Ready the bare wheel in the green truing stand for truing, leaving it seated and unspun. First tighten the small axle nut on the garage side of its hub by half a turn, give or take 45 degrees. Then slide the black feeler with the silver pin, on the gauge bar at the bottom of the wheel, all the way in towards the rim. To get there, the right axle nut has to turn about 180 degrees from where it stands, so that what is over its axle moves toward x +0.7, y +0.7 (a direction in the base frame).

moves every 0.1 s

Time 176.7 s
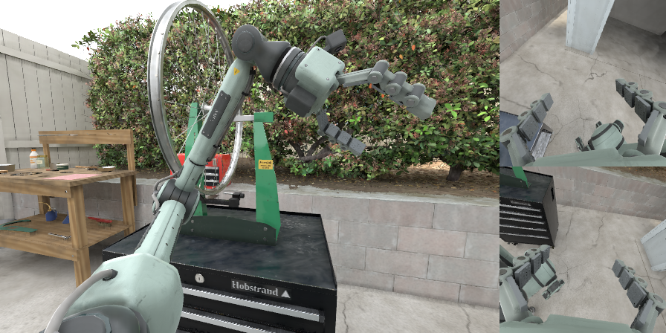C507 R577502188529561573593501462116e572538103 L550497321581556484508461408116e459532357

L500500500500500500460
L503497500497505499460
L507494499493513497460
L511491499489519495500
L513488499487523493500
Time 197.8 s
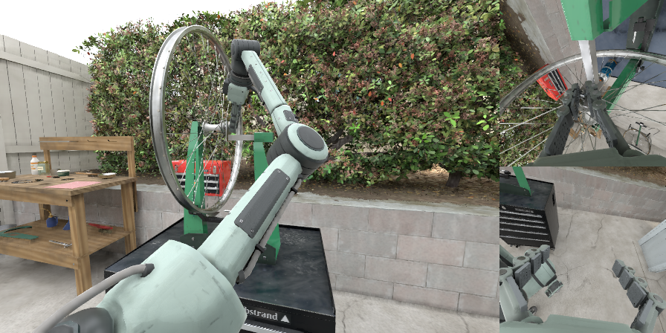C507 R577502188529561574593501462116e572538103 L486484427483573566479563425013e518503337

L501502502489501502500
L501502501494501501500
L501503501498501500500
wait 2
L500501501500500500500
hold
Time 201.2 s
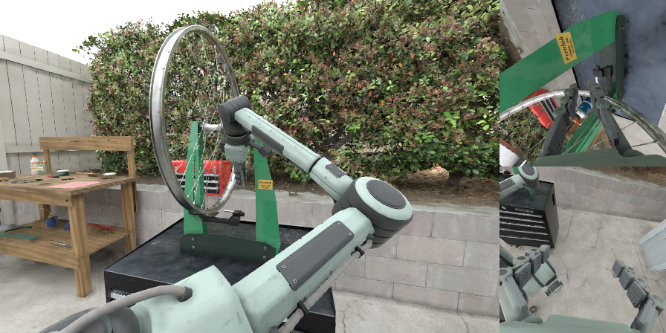C507 R577502188529561573593501462116e572538103 L494531407505579561478561424021e544525321

L510547501498501498500
L510546503
L509540504
L508530504
L504518502
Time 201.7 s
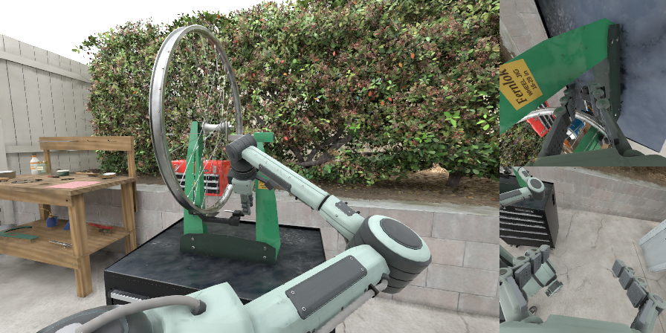C507 R577502188529561573593501462116e572538103 L498552408506579560478560423021e548539317

hold
L500501500
hold
L501500500500500500479
L501503503
L501508507
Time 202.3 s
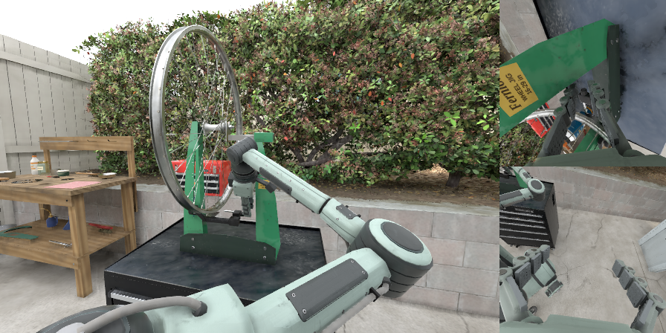C507 R577502188529561573593501462116e572538103 L499553409506579561478560423021e548541317

L500512509
L500512509
L500509507
L499506506
L496504504
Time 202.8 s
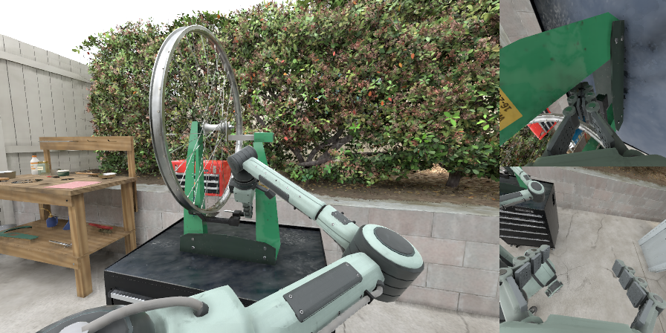C507 R577502188529561573593501462116e572538103 L499558413506579560478560423000e547544318

L494503503
L493501503
L492500503
L491500502
L492500502
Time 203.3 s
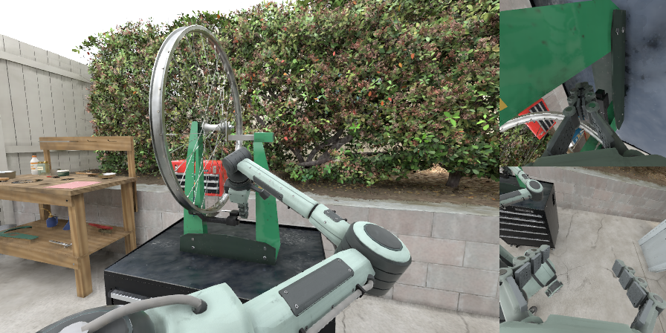C507 R577502188529561573593501462116e572538103 L495559415507579560478560423000e545543321

L492500502
L492500502
L493500502
L495500501
hold
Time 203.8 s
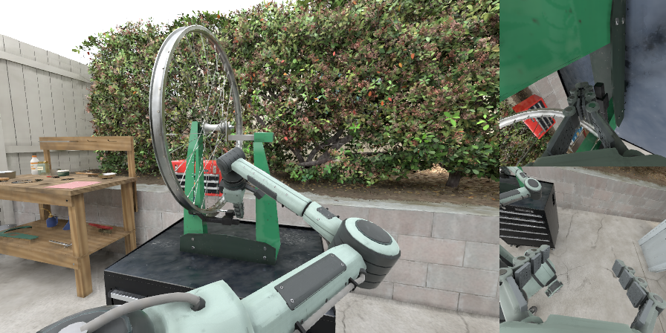C507 R577502188529561573593501462116e572538103 L491559416507579560478560423000e543543324

hold
L502492498500500500540
L504483495500500500540
L505473488500500501540
L504466481500500501540
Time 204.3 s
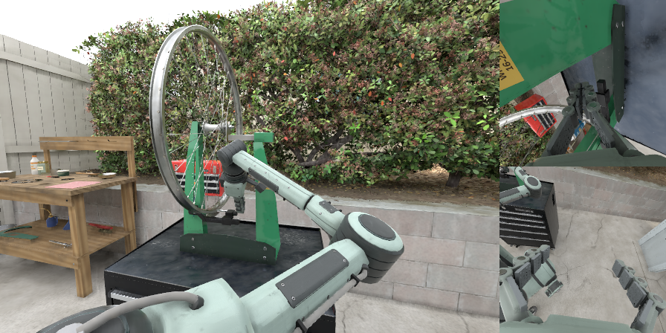C507 R577502188529561573593501462116e572538103 L492552413506579561478560423005e544539322

L502464473500500500540
L500466466500500500540
L499470462500500500540
L498474461499500500540
L498479465e508474479
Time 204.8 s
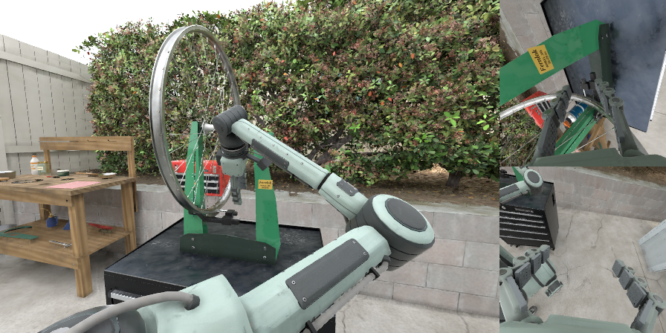C507 R577502188529561573593501462116e572538103 L492534394506579561478561424056e548530316

L499485472e508474477
L499491483e504487488
hold
hold
hold
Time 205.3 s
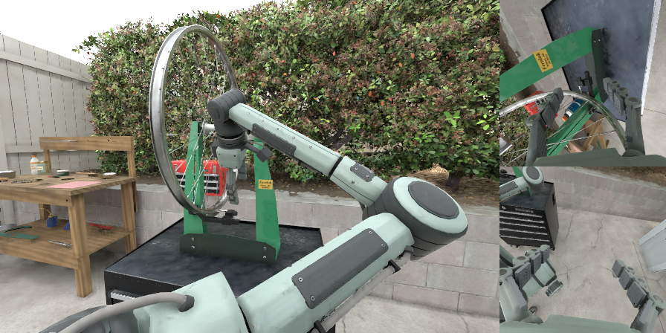C507 R577502188529561573593501462116e572538103 L492530386506579560478560423080e550524310

hold
hold
hold
hold
hold
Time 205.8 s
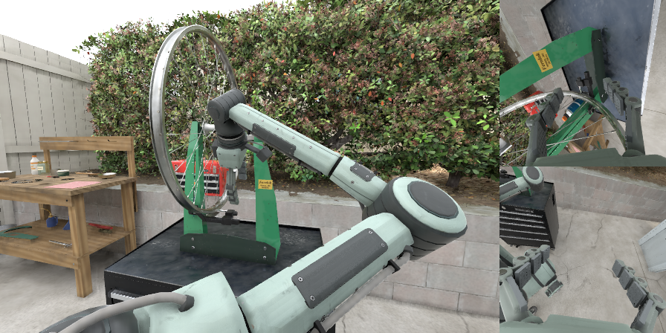C507 R577502188529561573593501462116e572538103 L492530386506580560478560423080e550524310

hold
hold
hold
hold
hold
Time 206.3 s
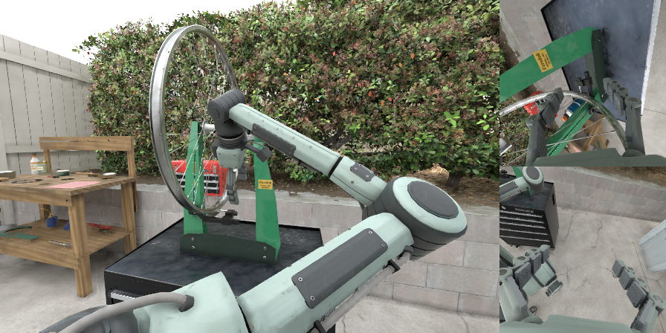C507 R577502188529561573593501462116e572538103 L492530386506580560478560423080e550524310

done
